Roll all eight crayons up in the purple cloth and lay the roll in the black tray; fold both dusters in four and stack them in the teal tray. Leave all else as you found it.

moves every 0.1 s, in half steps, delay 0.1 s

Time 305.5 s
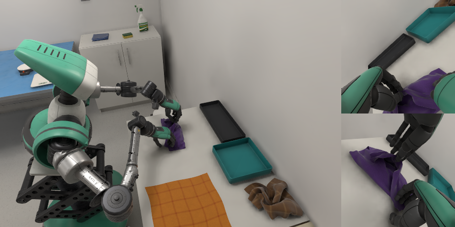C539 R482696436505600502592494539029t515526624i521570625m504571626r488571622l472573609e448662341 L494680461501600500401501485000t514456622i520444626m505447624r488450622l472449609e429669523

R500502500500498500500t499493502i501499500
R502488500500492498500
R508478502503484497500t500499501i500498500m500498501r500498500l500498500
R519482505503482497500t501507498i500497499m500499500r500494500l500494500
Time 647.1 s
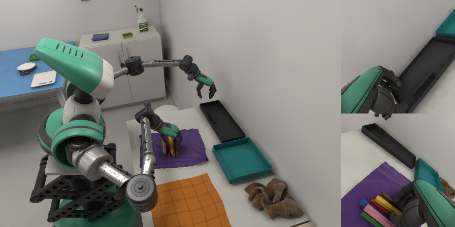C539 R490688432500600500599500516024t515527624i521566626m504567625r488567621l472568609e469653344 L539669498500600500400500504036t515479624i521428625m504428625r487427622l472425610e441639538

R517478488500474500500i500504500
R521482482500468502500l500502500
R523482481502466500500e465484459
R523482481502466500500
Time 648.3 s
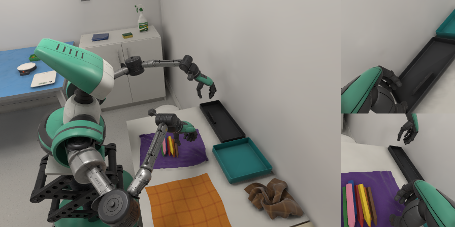C539 R504676421500600500569501573032t515523624i521570625m504570625r488571621l472573609e455648328 L539669498500600500400500504036t515479624i521428625m504428625r487427622l472425610e441639538

R529496482502468499500
R531500483500468500500
R531504483500466500500
R531504483500466500500
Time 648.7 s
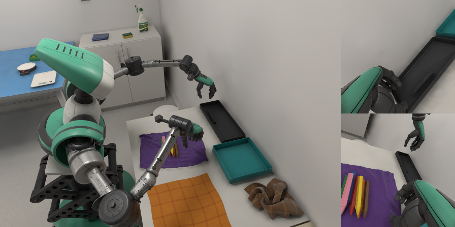C539 R511675417500600500546500589032t515523624i521570625m504570625r488571621l472573609e455649329 L539669498500600500400500504036t515479624i521428625m504428625r487427622l472425610e441639538

R531504481500468500500e515500514
R531504481500468500500
R531502481500468498500
R533504483500466500500
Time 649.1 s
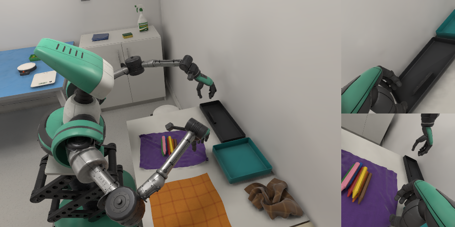C539 R518676413500600500522500598032t515523624i521570625m504570625r488571621l472573609e459649332 L539669498500600500400500504036t515479624i521428625m504428625r487427622l472425610e441639538

R530504485500468500500
R519502490498482500500
hold
R498498500500500498500
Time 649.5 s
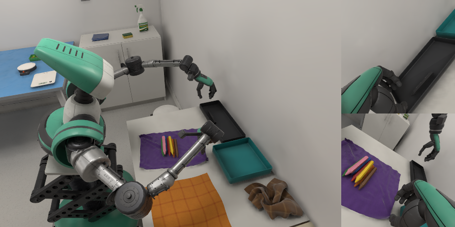C539 R524677410499600500501500600032t515523624i521570625m504570625r488571621l472573609e464651337 L539669498500600500400500504036t515479624i521428625m504428625r487427622l472425610e441639538

hold
R500500500500500500500
hold
R500498500 L500500498t500498500i500502500m500502500r500503500l500502500
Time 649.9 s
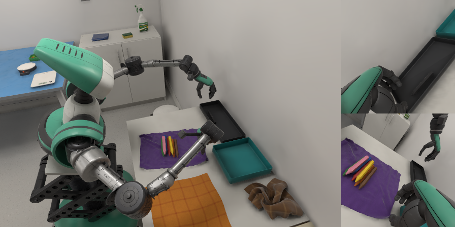C539 R524677409500600501501499600032t515523624i521570625m504570625r488571621l472573609e464651337 L539669498500600500400500504036t515479624i521428625m504428625r487427622l472425610e441639538

L504508491500494502500t500493500i500508500m500508500r500509500l500508500
L508518481499490506500t500489500i500511500m500511500r500513500l500511500
L512522476501488506500t500490500i500512500m500511500r500511500l500512500
L514522477501488506500t500491500i500505500m500505500l501506500
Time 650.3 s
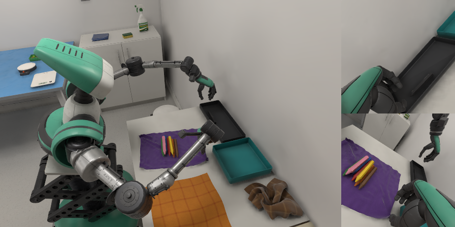C539 R524677409500600500501500600032t515523624i521570625m504570625r488571621l472573609e464651337 L540671496498600499400498500023t515472624i521435625m504435625r487436622l472432610e443639536

L512522476501488506500t500498500i500504500m500505500l501504500
L512522476499488506500t500498500m500503500
L512522476499488506500m500501500
L511524478501488506500t501493498i500504498m500501499
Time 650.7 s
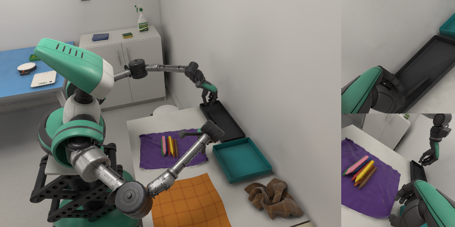C539 R524677409500600500501500600032t515523624i521570625m504570625r488571621l472573609e464651337 L543676490493600499401493491009t515466624i521442626m504442625r487442622l473440610e447640529

L511524480501488506500t500501500i500501500m500500501
L509524480499488506500t500496499i500503499m500502500
L506526485t500493498i499504499m500503499
L505528489t500501501i500499501m500500499
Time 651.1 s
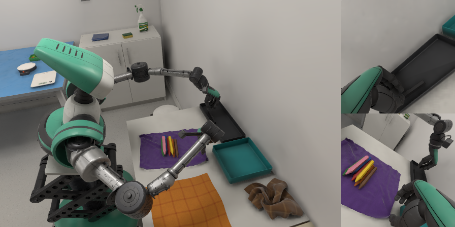C539 R524677409500600500501500600032t515523624i521570625m504570625r488571621l472573609e464651337 L545681486488599497402488482005t515463623i521444625m504443625r487442622l473440610e451641521

L502530490i500497501m500499500
L500528492m500498501
L501516496500498500500
L500504500
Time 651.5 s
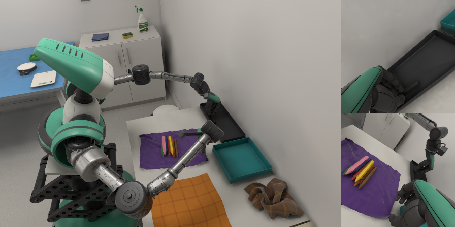C539 R524677409500600500501500600032t515523624i521570625m504570625r488571621l472573609e464651337 L546687484488599497403488481005t515463624i521444625m504443625r487442622l473440610e452644520

hold
hold
L500504500
L498508500
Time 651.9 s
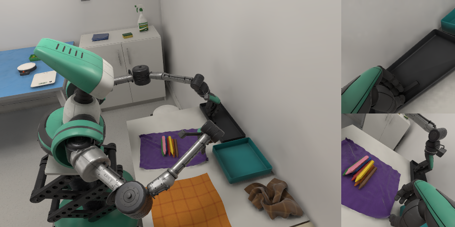C539 R524677409500600500501500600032t515523624i521570625m504570625r488571621l472573609e464651337 L546689484488599497403488480006t515464624i521443625m504443625r487442622l473440610e452645519

L498508500
L498508501
L498510501
L498514500
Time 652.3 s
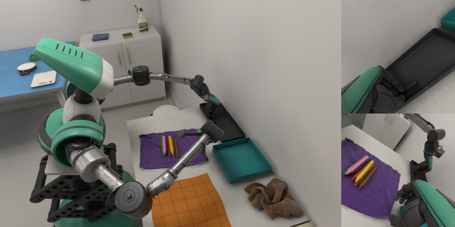C539 R524677409500600500501500600032t515523624i521570625m504570625r488571621l472573609e464651337 L546690483489599497403488480006t515464624i521444625m504443625r487442622l473440610e452645520

Li500498501
hold
hold
L501508502501500504500t500504500i501491502m500494501r500496500l500496500
L505502503500502508500i501489502m500493501
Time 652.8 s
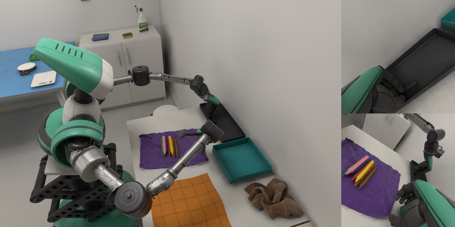C539 R524677409500600500501500600032t515523624i521570625m504570625r488571621l472573609e464651337 L546690483489599497403489480005t515464624i521445625m504443625r487442622l473440610e452646520

L510498502500500508500i501488502m500492501
L508496502498500508500i500489501m500494501
L504494501i500499500
Li499503499m500502500
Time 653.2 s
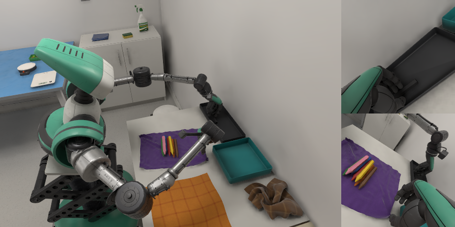C539 R524677409500600500501500600032t515523624i521570625m504570625r488571621l472573609e464651337 L548690484483599496403483480019t515468624i521433626m504435626r487438622l473436610e453645515

Li500505499
hold
Lm500502500
L504504501501500506500
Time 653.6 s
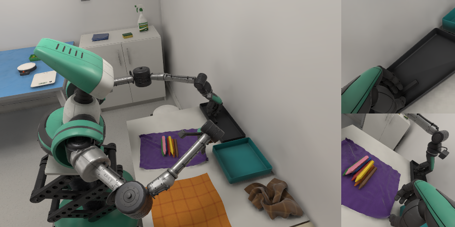C539 R524677409500600500501500600032t515523624i521570625m504570625r488571621l472573609e464651337 L548689484483599496403483481015t515468624i521438625m504437626r487438622l473436610e454645515

L508510502500500510500
L508512502497500512500
L507514504498500510500
L504512501499500506500
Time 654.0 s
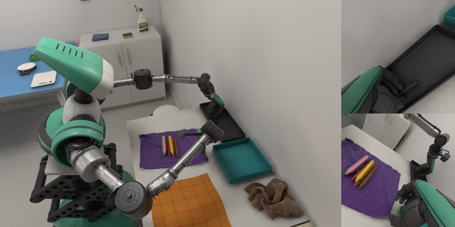C539 R524677409500600500501500600032t515523624i521570625m504570625r488571621l472573609e464651337 L549691484477597495405477481015t515468624i521438625m504438626r487438622l473436610e455645508

L500510500
L500508500
L500508502
L503510503m500499500
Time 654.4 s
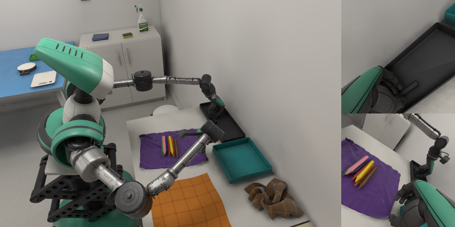C539 R524677409500600500501500600032t515523624i521570625m504570625r488571621l472573609e464651337 L549693484475597495405474481014t515468624i521439625m504439625r487438622l473436610e456645504

L507510504i499499501
L509510504i499497502
L511510505m500497501
L513510505501500494500i500493502m500496501
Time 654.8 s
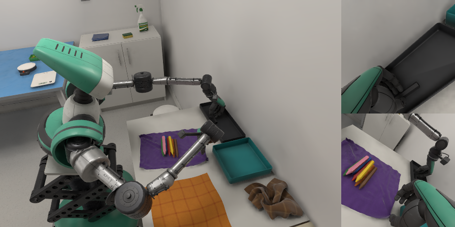C539 R524676409500600500501500600032t515523624i521570625m504570625r488571621l472573609e464651337 L551693485475597495405475481013t515470625i520443624m504441624r487438622l473436610e457645500

L513510505503500488500i500491502
L513512507503500486500t500497500m499496502
L513512505503498486500t500497499i501490503m499496502
L513512505503498488500t500497499i501490503
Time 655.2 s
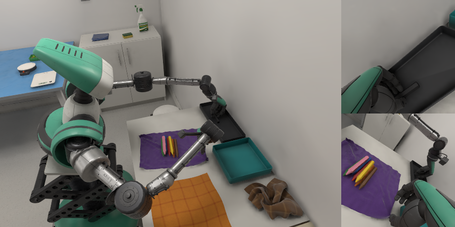C539 R524676409500600500501500600032t515523624i521570625m504570625r488571621l472573609e464651337 L554693486483599496403483481014t515470625i520442624m504439624r487438622l473436610e456646503

L511514505503500488500t500497499i501489503m500495502e496502526
L509514504503500486500
L509514504503500486500i501489503
L509516504503500488500i501489503
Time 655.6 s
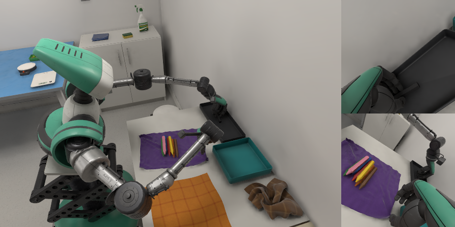C539 R524676409500600500501500600032t515523624i521570625m504570625r488571621l472573609e464651337 L556693486494600498402494480014t515468624i521440625m504437625r487438622l473436610e455646509

L507516504502500490500t501498500i501490502
L503518503501500494500i500490502m500498501
Lt501499500m500499501
L501516502
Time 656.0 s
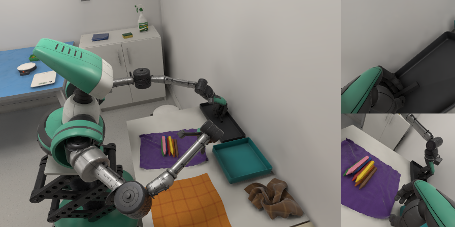C539 R524676409500600500501500600032t515523624i521570625m504570625r488571621l472573609e464651337 L557693486501600499402501481015t515467624i521438626m504436626r487438622l473436610e454647514

Li500491501m500500501
Lt500501500
hold
L500508502
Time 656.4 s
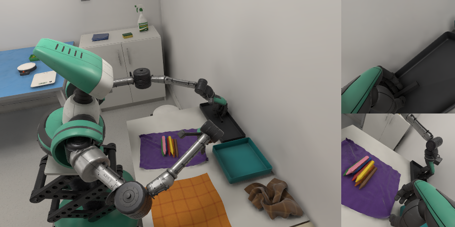C539 R524676409500600500501500600032t515523624i521570625m504570625r488571621l472573609e464651337 L558693486501600500402501481016t515467624i521436626m504437626r487438622l473436610e454647514

L498500501i500499500m500503500r500504500l500504500
L498498501i500506500m500506500r500506500l500506500
Lt500501500m500507499r500506500l500506500
Li500507499m500501499r500506499l500506500
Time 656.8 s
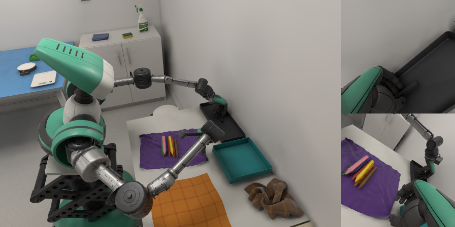C539 R524677409500600500501500600032t515523624i521570625m504570625r488571621l472573609e464651337 L558693487500600500402500480015t515469624i521436626m504440626r487442622l473441610e454647514

Li500507499r500506499l500506500
Li500506500
Lt500496500i500501500m500501500r500501500l500500499
Lt501488497i500503498m500504499r500499500
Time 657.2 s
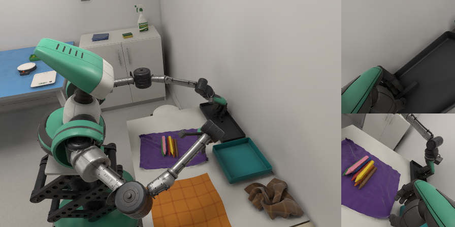C539 R524676409500600500501500600032t515523624i521570625m504570625r488571621l472573609e464651337 L557693487500600500402500480014t515471625i521443626m504440625r487448622l472447610e454646514

Lt501482495i499506497m500505499
Lt501483494i499509496m500504498r501501499
Lt501483494i499511496m500505498r501503499
Lt500489497i500509497l500501500
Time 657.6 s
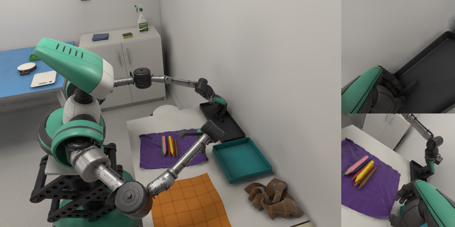C539 R524677409500600500501500600032t515523624i521570625m504570625r488571621l472573609e464651337 L557693487500600500402500480009t516466624i521441625m504443625r488446622l472445609e454646514

Lt500495499i500506499m501503500r500501500
hold
hold
L498494500
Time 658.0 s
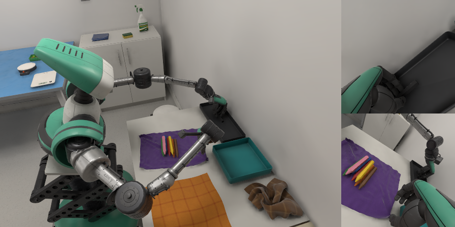C539 R524677409500600500501500600032t515523624i521570625m504570625r488571621l472573609e464651337 L557693487500600500402500480010t516468624i521442626m504443626r488447622l472446609e454646514

L498486500
L496478499t500491498i500506498m500503499l500501500
L493476496
L489472495
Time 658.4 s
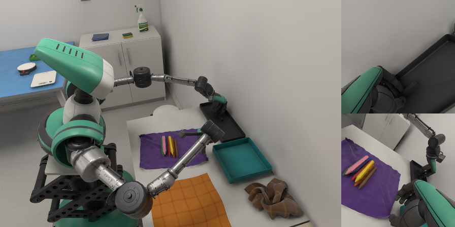C539 R524677409500600500501500600032t515523624i521570625m504570625r488571621l472573609e464651337 L557690486500600500402500480010t516468625i521443626m504444626r488447622l472447609e454645514

L485470494
L480468491
L473472485
L464476479500502500500
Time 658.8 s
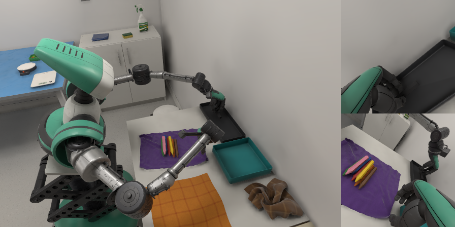C539 R524677409500600500501500600032t515523624i521570625m504570625r488571621l472573609e464651337 L553684484500600500402500480010t516468625i521443626m504444626r488447622l472447609e453643518

L457480473500506500500e487484530
L452484468500506500500
L449488465500506500500
L447490463500508500500
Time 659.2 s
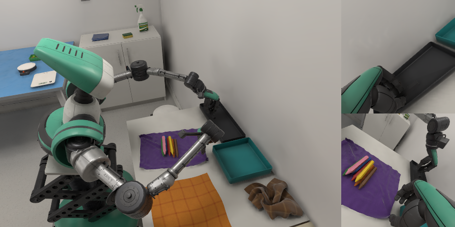C539 R524677409500600500501500600032t515523624i521570625m504570625r488571621l472573609e464651337 L543680478501600500401501484010t516468625i521443626m504444626r488447622l472447609e450640524

L449490463500508502500
L449490465500506502500
L447488463500506502500e493488511
L447490463500508500500e493488511
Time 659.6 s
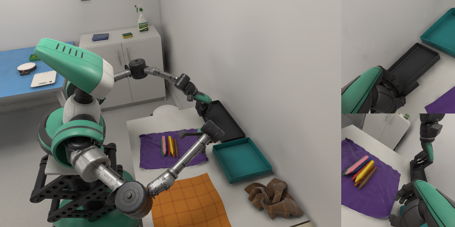C539 R524677409500600500501500600032t515523624i521570625m504570625r488571621l472573609e464651337 L532678470501600500401501489010t516468625i521443626m504444626r488447622l472447609e448639528

L446494460500508500500e494492509
L446498460
L446500458
L445504454
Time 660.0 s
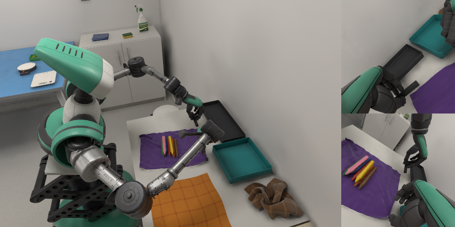C539 R524676409500600500501500600032t515523624i521570625m504570625r488571621l472573609e464651337 L522677463501600500400501493010t516468625i521443626m504444626r488447622l472447609e446637530

L445506454i499505498m500504498
L445508454
L445508454e508492485
L445506454
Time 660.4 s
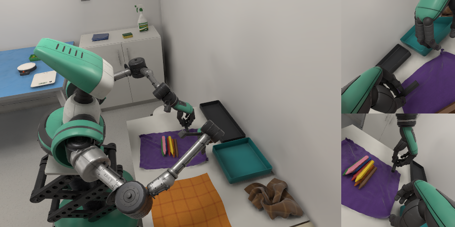C539 R524677409500600500501500600032t515523624i521570625m504570625r488571621l472573609e464651337 L508679451501600500400501493009t516468625i521443625m504444625r488447622l472447609e447638528

L445506454
L445506454
L449506457
L467504474
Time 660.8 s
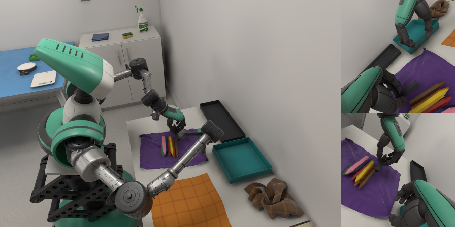C539 R524677409500600500501500600032t515523624i521570625m504570625r488571621l472573609e464651337 L497681442501600500400501493009t516468625i521443625m504444625r488447622l472447609e450637524

hold
hold
hold
hold
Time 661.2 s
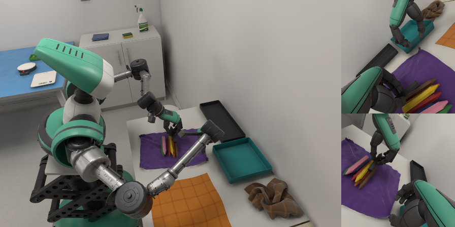C539 R524677410500600500501500600032t515523624i521570625m504570625r488571621l472573609e464651337 L494681440501600500400501493009t516468625i521443625m504444625r488447622l472447609e451637521

L494502492500502500500
L487506485500504500500
L486508480500506500500e504498491
L486506480e504496491
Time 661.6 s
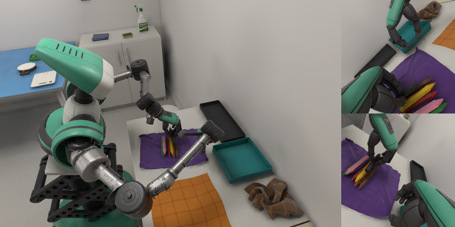C539 R524677409500600500501500600032t515523624i521570625m504570625r488571621l472573609e464651337 L492682437500600500400500495009t516468625i521443625m504444625r488447622l472447609e451637521

L486506480500504500500e505500489
L488506483500504500500e504504491
L487508485500506500500e502502492
L489508485
